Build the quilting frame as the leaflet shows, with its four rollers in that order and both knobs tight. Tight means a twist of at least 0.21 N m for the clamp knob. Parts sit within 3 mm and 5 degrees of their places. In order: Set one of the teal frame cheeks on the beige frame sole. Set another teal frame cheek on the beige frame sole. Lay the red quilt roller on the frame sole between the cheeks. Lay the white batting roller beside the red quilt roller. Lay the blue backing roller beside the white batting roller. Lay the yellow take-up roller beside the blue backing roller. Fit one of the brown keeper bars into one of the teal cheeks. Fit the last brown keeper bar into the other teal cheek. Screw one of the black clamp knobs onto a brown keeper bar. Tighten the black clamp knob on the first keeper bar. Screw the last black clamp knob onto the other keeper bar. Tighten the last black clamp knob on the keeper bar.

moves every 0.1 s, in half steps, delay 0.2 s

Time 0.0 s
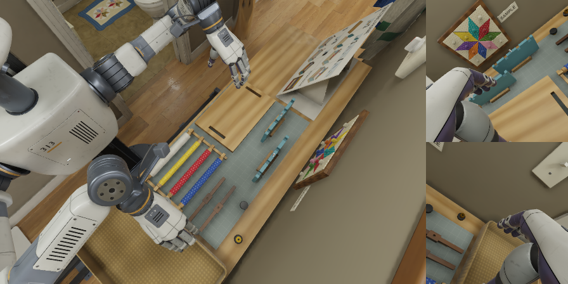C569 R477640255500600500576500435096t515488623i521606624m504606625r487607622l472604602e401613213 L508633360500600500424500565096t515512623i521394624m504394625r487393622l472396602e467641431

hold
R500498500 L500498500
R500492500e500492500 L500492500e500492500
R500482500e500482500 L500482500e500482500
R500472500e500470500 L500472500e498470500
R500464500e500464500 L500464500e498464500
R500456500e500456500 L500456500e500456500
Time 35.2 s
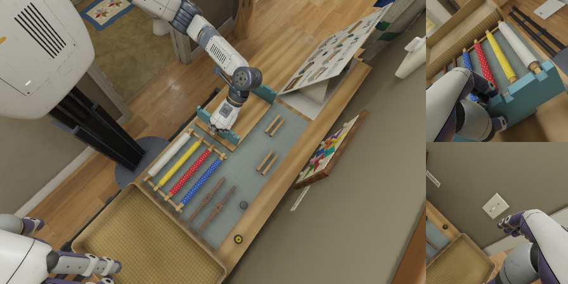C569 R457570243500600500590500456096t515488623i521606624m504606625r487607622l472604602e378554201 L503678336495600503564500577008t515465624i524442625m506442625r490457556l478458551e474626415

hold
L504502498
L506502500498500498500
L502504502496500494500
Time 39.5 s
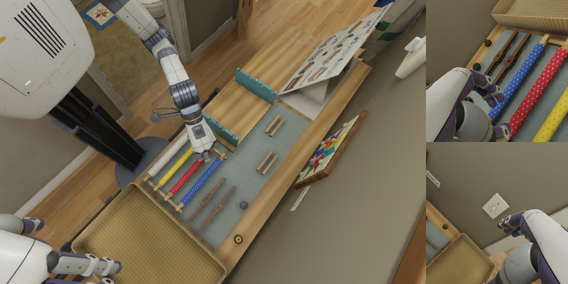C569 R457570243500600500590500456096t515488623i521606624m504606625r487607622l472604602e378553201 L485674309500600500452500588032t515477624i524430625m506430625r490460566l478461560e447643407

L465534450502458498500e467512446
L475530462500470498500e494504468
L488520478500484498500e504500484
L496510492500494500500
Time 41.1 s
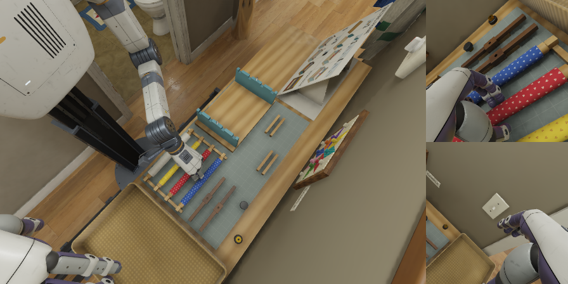C569 R457570243500600500590500456096t515488623i521606624m504606625r487607622l472604602e378554201 L477692297500600500423500563032t515477624i524430625m506430625r490460566l478461560e437648393

Lt500495500i500505500m500504500
hold
Li500505500m500504500
Lt500496500i500505500m500504500
Lt500496500i500505500m500504500
Lt500501500i499500500m500502500
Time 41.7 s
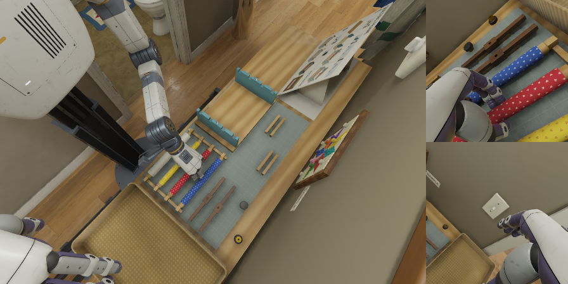C569 R457570243500600500590500456096t515488623i521606624m504606625r487607622l472604602e378554201 L477692297500600500423500563023t515472624i524435625m506434625r490460566l478461560e437648393

Lt500495498i499502499m500501499l501500499
Lt501489497i499505498m500503498r500500497l501500497
Lt501484496i499507498m500505498
Lt501486496r500500497l501500497
L500486500i499507498m499506498r500500497l501500497
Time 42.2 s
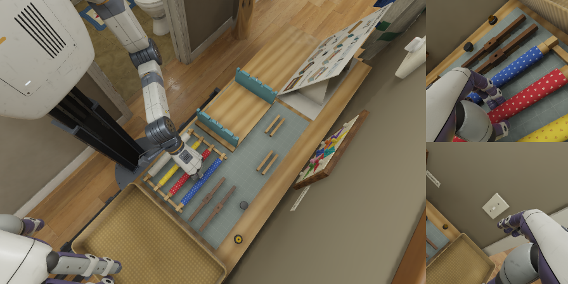C569 R457570243500600500590500456096t515488623i521606624m504606625r487607622l472604602e378554201 L477692297500600500423500563021t515471624i523436625m506435625r490460565l479461559e437648393

L500462500r500500497e512498502
L502430504r500500497l500500498e526494506
L506402512r500500497l500500498e532492506
L512388532e530492512
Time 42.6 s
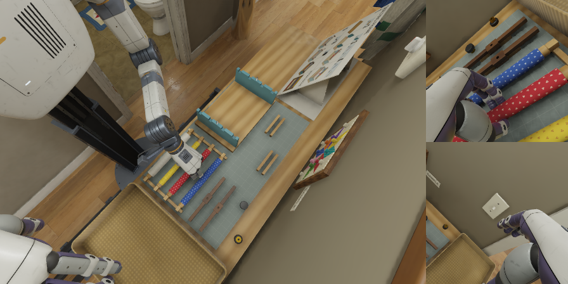C569 R457570243500600500590500456096t515488623i521606624m504606625r487607622l472604602e378554201 L477689297500600500423500563020t515470624i523436625m506436625r490460561l479461555e438648393

L521388556r500499498l500499498e532490528
L531410584e531484556
L542442607e525476588
L548472623r499499499l500499499e516468614
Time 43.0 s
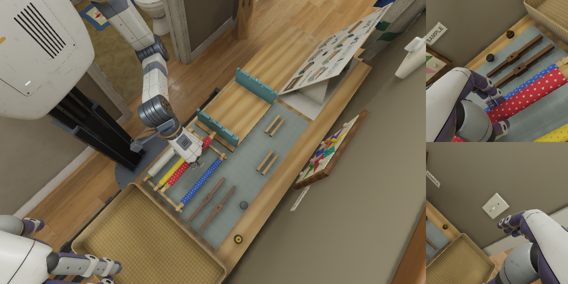C569 R457571243500600500590500456096t515488623i521606624m504606625r487607622l472604602e378554201 L480666305500600500423500563020t515470624i523436625m506436625r491460558l479460552e446645399

L548496629e506456630
L548506629
L548508629r500499499l500499499
L548508627
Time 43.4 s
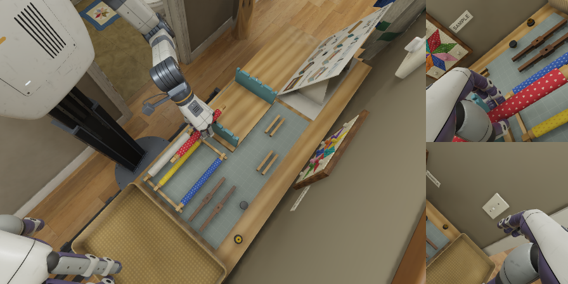C569 R457571243500600500590500456096t515488623i521606624m504606625r487607622l472604602e378554201 L488661326500600500423500563020t515470624i523436625m506436625r490459557l478459551e447640417

L550508627
L548512623
L546516617
L535520595
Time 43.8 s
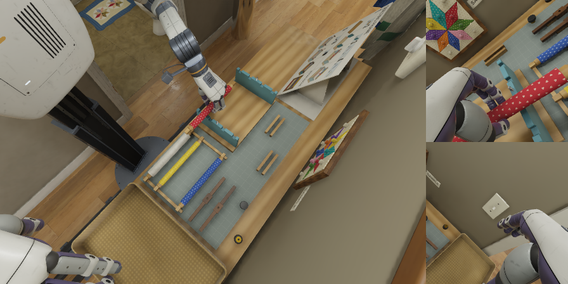C569 R457570243500600500590500456096t515488623i521606624m504606625r487607622l472604602e378554201 L498662352500600500423500564020t515470624i523436625m506436625r490458556l478458551e446623443

L525526566
L513524536
L506514514
hold
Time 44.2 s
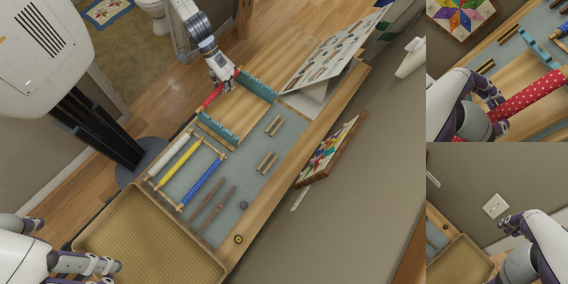C569 R457570244500600500590500456096t515488623i521606624m504606625r487607622l472604602e378554201 L505666372500600500423500564020t515470624i523436625m506436625r490458556l478458550e444606457

hold
hold
L500502502
L500506502
L500510502
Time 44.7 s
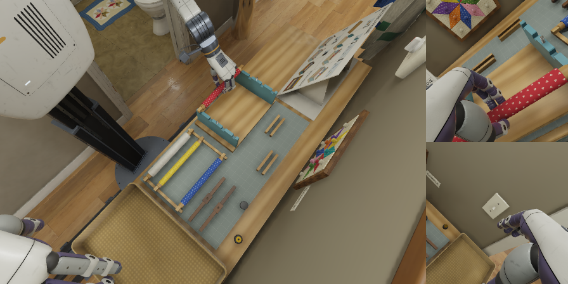C569 R457570243500600500590500456096t515488623i521606624m504606625r487607622l472604602e378553201 L506668374500600500423500563020t515470624i523436625m506436625r490458556l478458550e443606458

L498512500
L500510500
L500506500
L500504500
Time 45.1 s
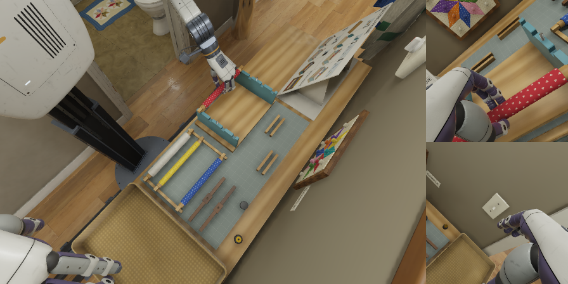C569 R457570243500600500590500456096t515488623i521606624m504606625r487607622l472604602e378553201 L506670374500600500423500563020t515470624i523436625m506436625r490458556l478458550e443606458

L498504502
hold
L502502500
L502502498
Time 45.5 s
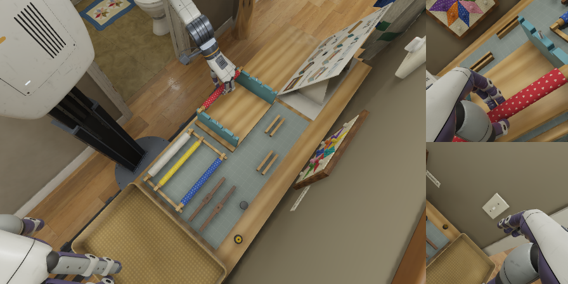C569 R457570243500600500590500456096t515488623i521606624m504606625r487607622l472604602e378553201 L506671374500600500423500563020t515470624i523436625m506436625r490458556l478458550e442607457

L500504498
L498506500t500488497i500508498r500499500
L500508500
L500508500
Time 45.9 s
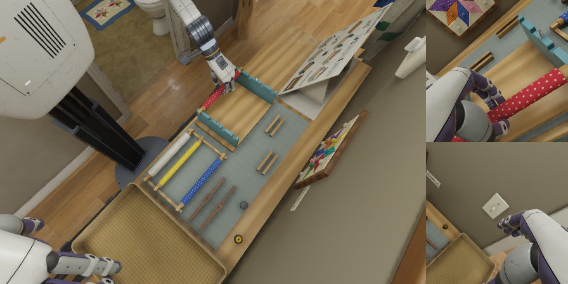C569 R457570243500600500590500456096t515488623i521606624m504606625r487607622l472604602e378553201 L506672374500600500423500563020t515470624i523436625m506436625r490458556l478458550e442608457

L500508500
L500506500
L500504500
hold
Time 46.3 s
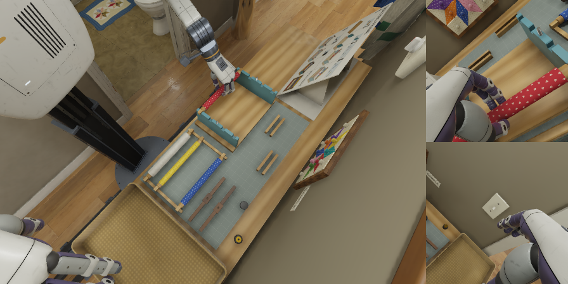C569 R457570243500600500590500456096t515488623i521606624m504606625r487607622l472604602e378553201 L506673374500600500423500563020t515471624i524436625m506436625r490457556l478458550e442608457

hold
Lt500493498i499504499m500503499
Lt500499500i500501500m500501500
Lt500502500i500498500m500498500
Lt500504500i500496500m500496500
Lt500508500i500491500m500492500r500501502l500501501
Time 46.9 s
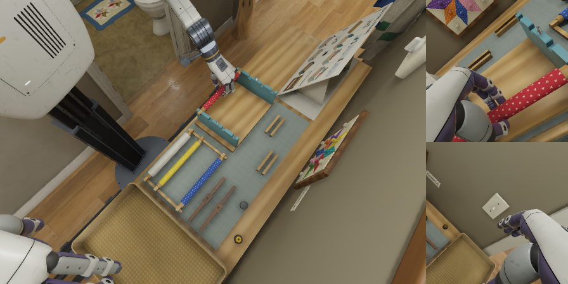C569 R457570243500600500590500456096t515488623i521606624m504606625r487607622l472604602e378553201 L506674374500600500423500563022t515472624i524435626m506435625r490457556l478458550e442609457

Ll500501503
Lt500504500i500495500r500502506l501502506
Li500499500r500501504l500500504
L498490498l500500502
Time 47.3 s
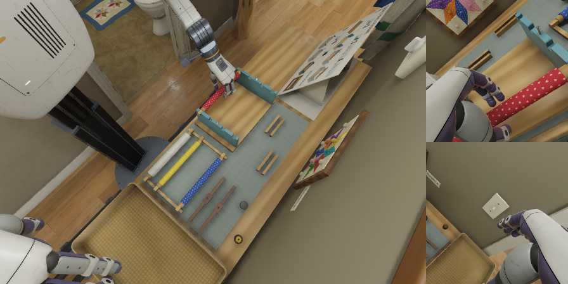C569 R457570243500600500590500456096t515488623i521606624m504606625r487607622l472604602e378553201 L506674374500600500423500563037t515479624i524427626m506428625r490459559l478460554e442609457

L494470492r500500502l500500502
L478456474
L453462445r500500502
L431476419r500500502l500500502
